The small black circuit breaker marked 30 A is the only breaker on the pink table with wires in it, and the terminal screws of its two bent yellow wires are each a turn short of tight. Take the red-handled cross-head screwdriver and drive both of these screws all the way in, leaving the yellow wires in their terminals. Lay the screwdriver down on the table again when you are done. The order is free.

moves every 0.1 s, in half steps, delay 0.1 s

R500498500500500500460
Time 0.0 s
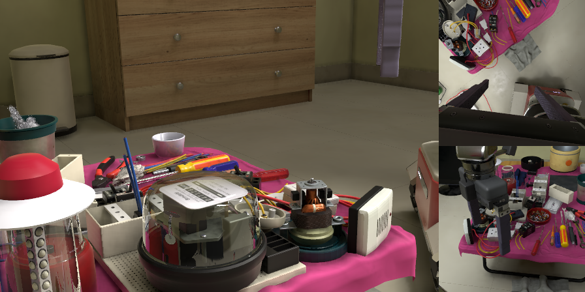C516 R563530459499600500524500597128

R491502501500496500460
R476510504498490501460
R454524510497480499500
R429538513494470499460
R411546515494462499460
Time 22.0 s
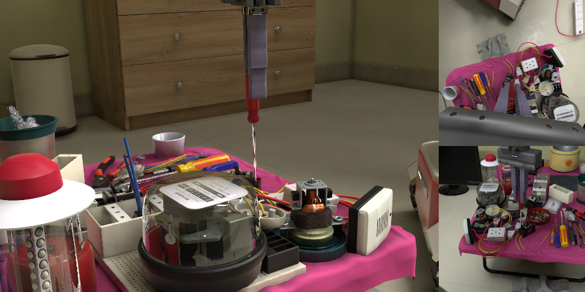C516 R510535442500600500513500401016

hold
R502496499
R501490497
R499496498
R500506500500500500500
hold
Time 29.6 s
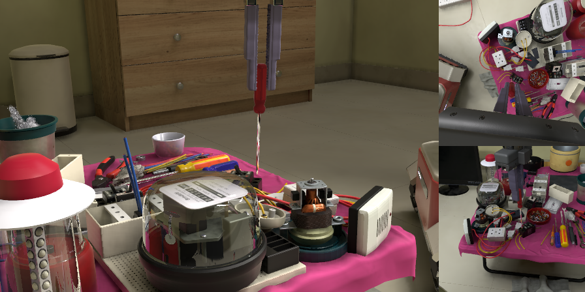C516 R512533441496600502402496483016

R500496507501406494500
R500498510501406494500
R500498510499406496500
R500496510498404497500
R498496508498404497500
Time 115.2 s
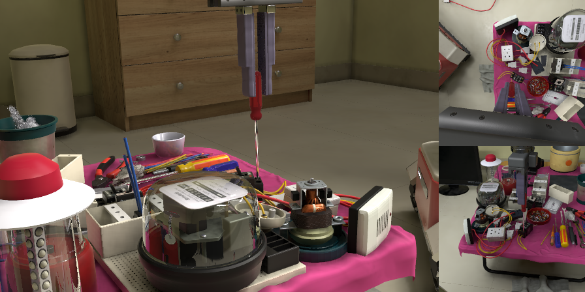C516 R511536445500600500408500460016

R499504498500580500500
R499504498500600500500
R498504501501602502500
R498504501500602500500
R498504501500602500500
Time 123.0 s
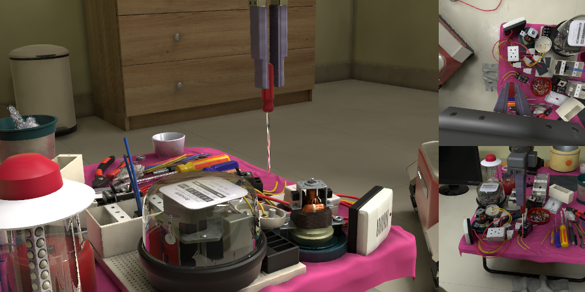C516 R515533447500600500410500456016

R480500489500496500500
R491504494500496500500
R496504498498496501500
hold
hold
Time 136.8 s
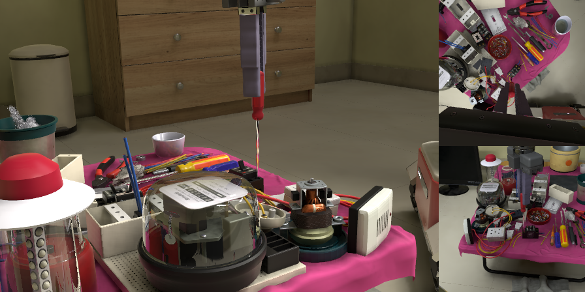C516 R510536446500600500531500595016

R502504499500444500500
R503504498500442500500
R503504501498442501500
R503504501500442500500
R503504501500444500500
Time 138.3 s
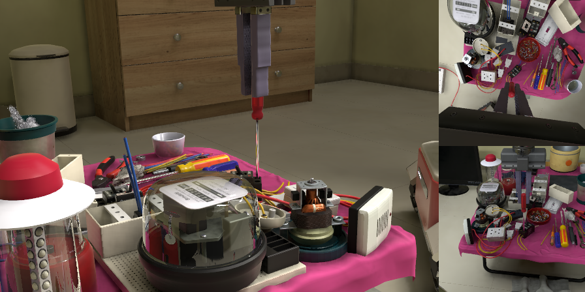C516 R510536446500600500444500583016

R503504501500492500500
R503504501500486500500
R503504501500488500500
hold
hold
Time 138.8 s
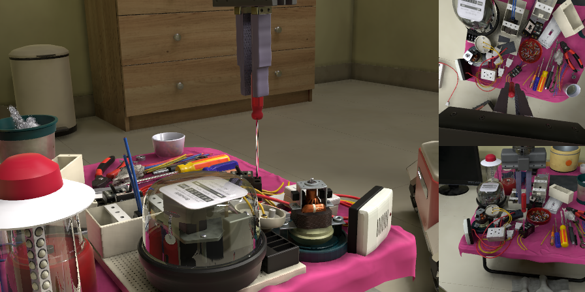C516 R510536446500600500438500578016

R503508501500514500500
R506512501500530500500
R507516503500540500500
R507520503500544500500
R508524504500548500500
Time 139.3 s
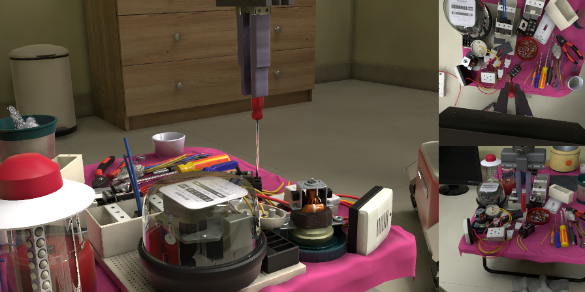C516 R510536446500600500452500588016

R509526503501552502500
R509528503501554502500
R509528503500550500500
R509528506498534501500
hold
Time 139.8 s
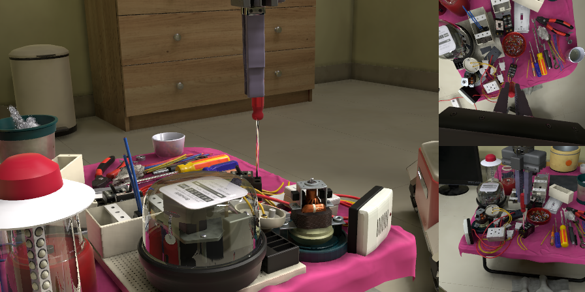C516 R510536446500600500494500600016

R509528503
hold
R509528503
R511530509494500502500
R513530515488504504500
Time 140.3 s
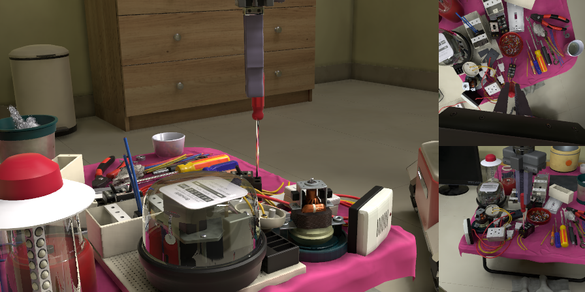C516 R510536446500600500500500600016

R515530519485524503500
R514530517487544502500
R515530514489554498500
R512530511491556497500
R512530506494558495500
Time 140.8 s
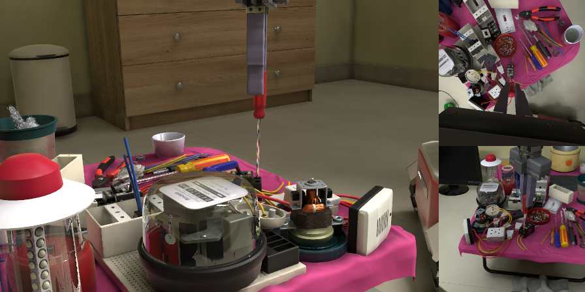C516 R511536450496599490524511597016

R511530502497554492500
R510528500499536496500
hold
hold
hold
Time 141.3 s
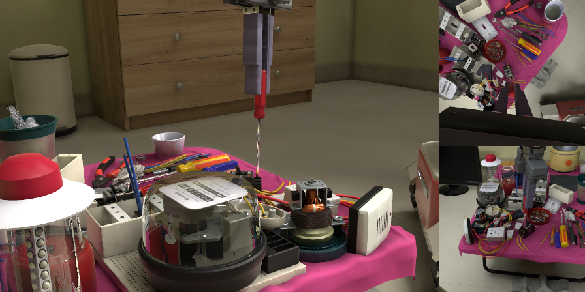C516 R511536450495599488555513582016

R508528497501474502500
R508526494505446504500
R506524491508434504500
R506522488509434503500
R504518488512436499500
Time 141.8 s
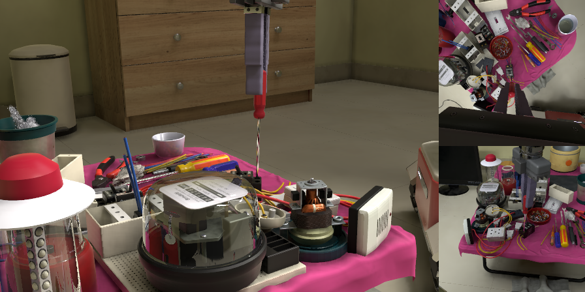C516 R511536449496599490528510596016

R503516486512440499500
R504512488511446498500
R503510491509450499500
R504508495504452499500
R503506498502454499500
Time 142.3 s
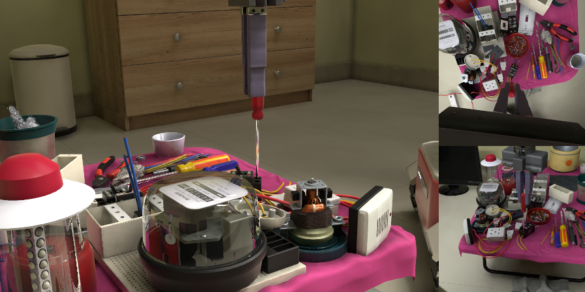C516 R510536446499600499477500597016

R503504501502470499500
hold
hold
hold
R504504499500492500500
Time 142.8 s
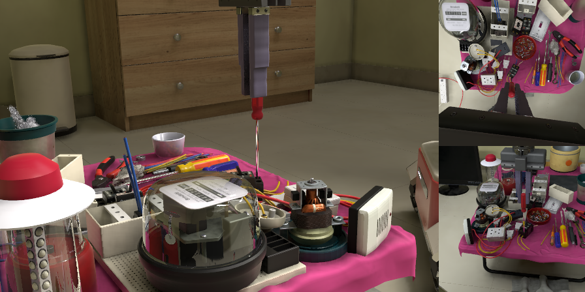C516 R510536446500600500457500590016

R504504499500488500500
R503504501499490498500
hold
hold
hold
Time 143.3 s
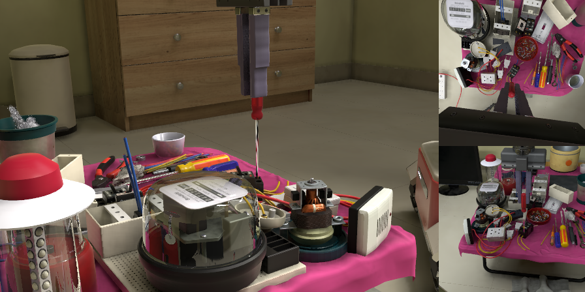C516 R509536446500600500451500587016

R506504501500526500500
R504504502500554500500
R504504502500568500500
R503504501500564500500
R503504501500542500500
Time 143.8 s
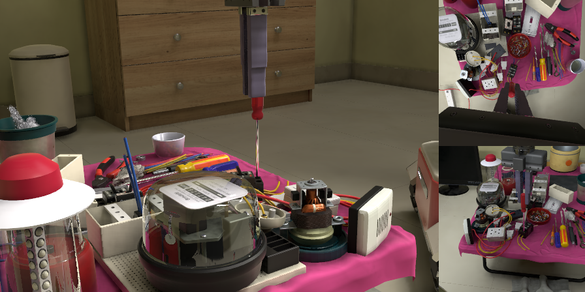C516 R510536446499600500479500598016

hold
hold
hold
R502502499
R499498498501498497500
R499490498
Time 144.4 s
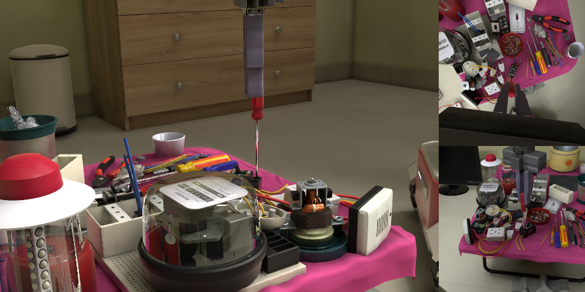C516 R509536446499600500498500600016

R503482501500498500500
R517480500498494501500
R538486503500490500500
R560500502500486500500
R570514503502484499500
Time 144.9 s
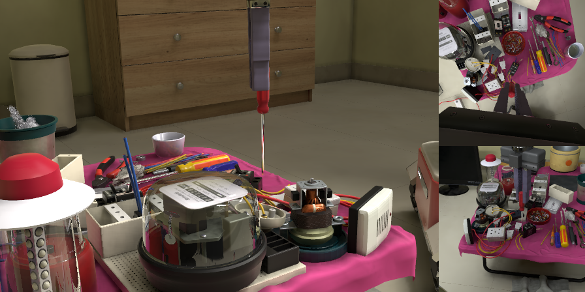C516 R513533446500600500493500600016

R561526504502482499500
R539532504500482500500
R521530502499482498500
R507522500499484498500
R497512499500490500500
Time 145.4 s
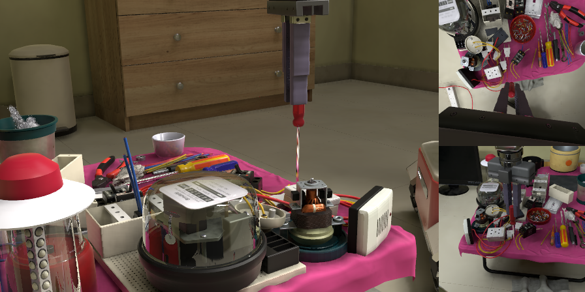C516 R526541446500600500476500597016

R495506503
R496500505
R495498506
R496496505
R496496505
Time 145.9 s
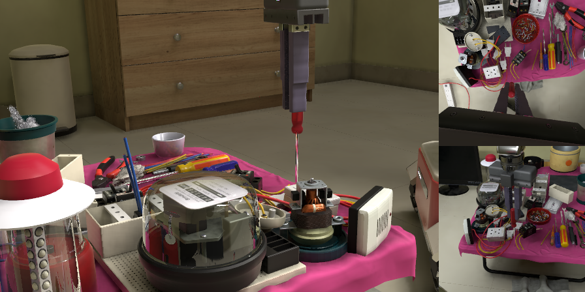C516 R525542447500600500473500596016

R496496505
R497498507
hold
R499496503
R498496501
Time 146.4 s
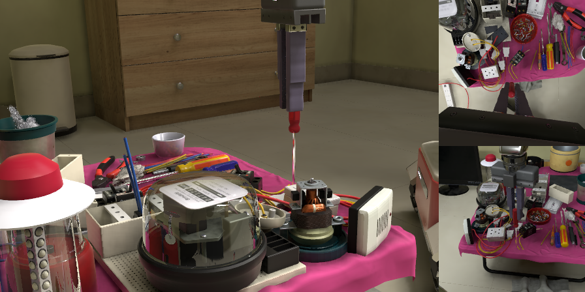C516 R524542449500600500473500596016

hold
hold
hold
R502490499
R502480499
R496462501
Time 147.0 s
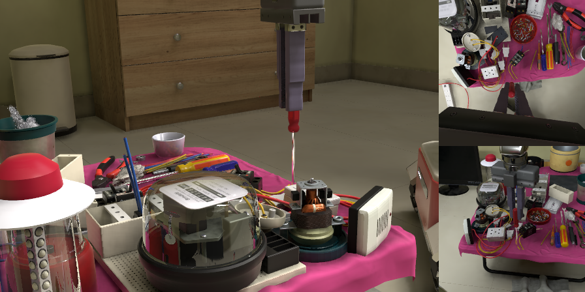C516 R524542449500600500473500596016

R488452508499500503500
R466450518499500506500
R449462528497500509500
R434474531496500512500
R426486530496500515500
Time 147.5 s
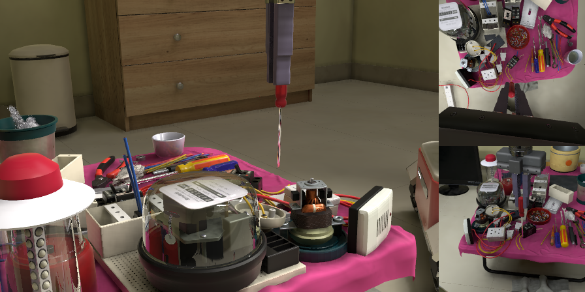C516 R518532452496600499473500596016

R421498523495500518500
R419508517495500521500
R425526504494498519500
R432540493494500516500
R450548491498500511500
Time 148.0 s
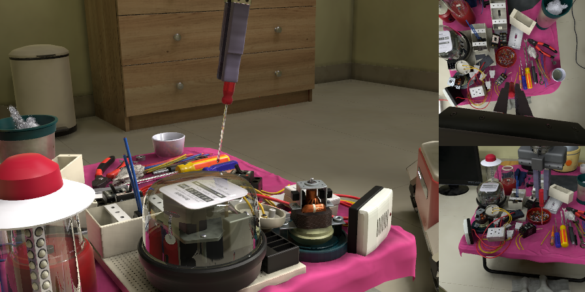C516 R498533457482598495473500596016

R470546492500500507500
R487536495
R496522498
R500508500
hold
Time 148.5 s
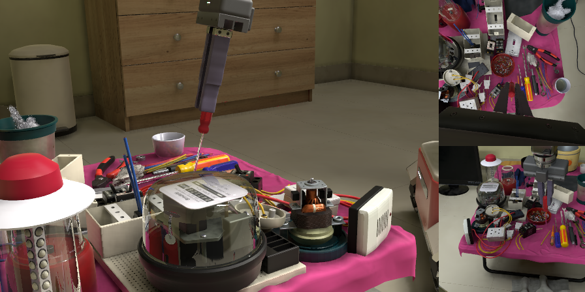C516 R490543456477597494473500596016

hold
R508504502500500500508
R518508505
R535516508501500497500
R551524514503500491500
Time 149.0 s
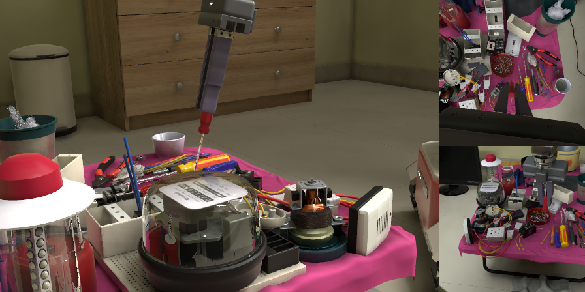C516 R491543456475597493473500596016

R559532518503500486508
R561538518503500483500
R561544518505500482500
R557548516506500481500
R552552515506500481500
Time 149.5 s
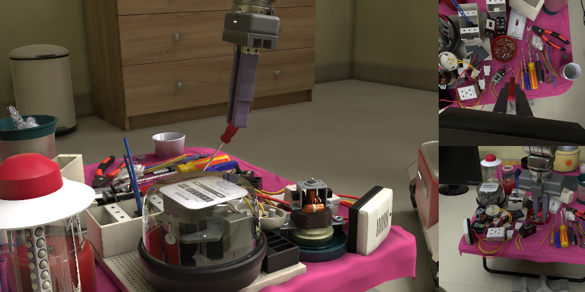C516 R505552460485599495473500596017

R545554513506500484500
R537558511505500487500
R530562508503500491500
R523558506501500494500
R515552504
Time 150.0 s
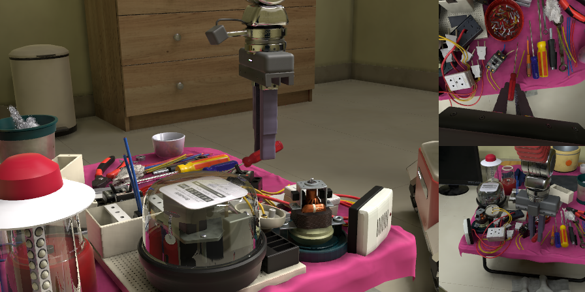C516 R515567463499600500473500596017

R507536503
R504524502
R500508500
hold
hold
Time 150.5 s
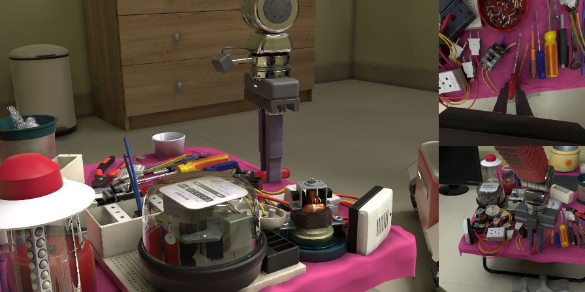C516 R517576464500600500473500596017

R503500501500500500514
hold
hold
hold
hold
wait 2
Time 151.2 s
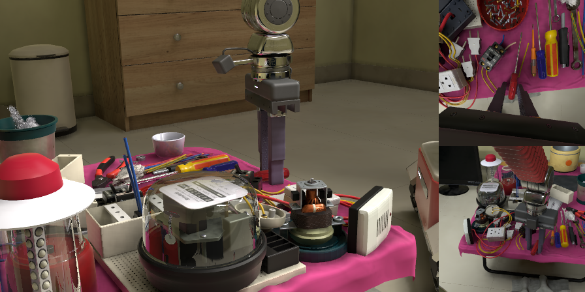C516 R518576464500600500473500596030

hold
R499490498
R499478498
R499456498
R500438500
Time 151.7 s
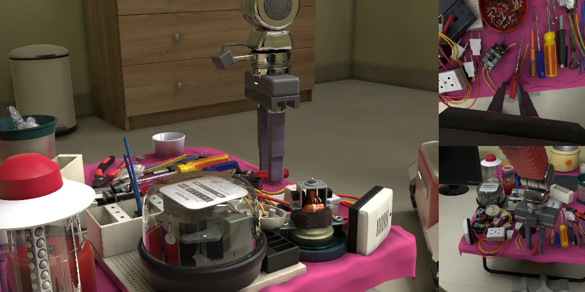C516 R517574464500600500473500596030

R500424500
R501412502
R501402502
R500398500
R502404499
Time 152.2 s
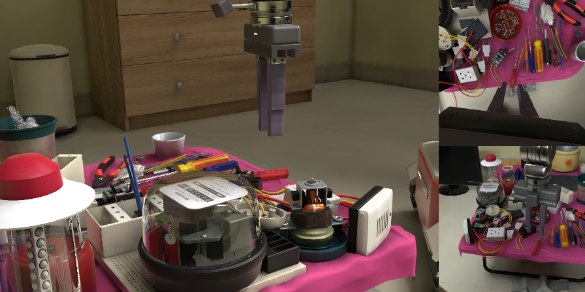C516 R518553464499600500473500596030

R502424499
R500450500
R501474502
hold
hold
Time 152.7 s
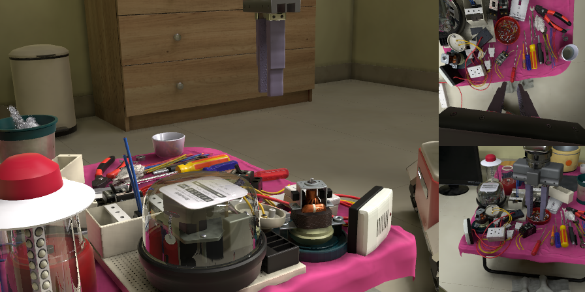C516 R518539464500600500473500596030

hold
hold
hold
hold
hold
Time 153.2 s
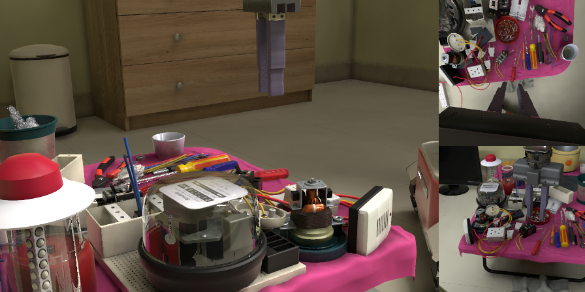C516 R518539464500600500473500596030

hold
hold
hold
hold
hold
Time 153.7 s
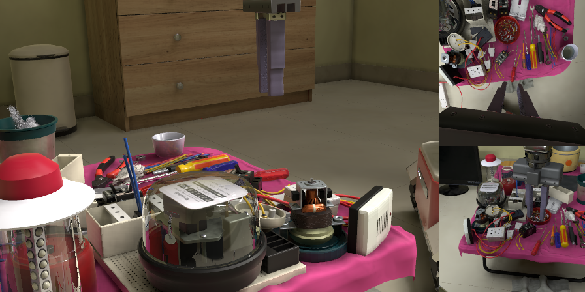C516 R518539464500600500473500596030

done
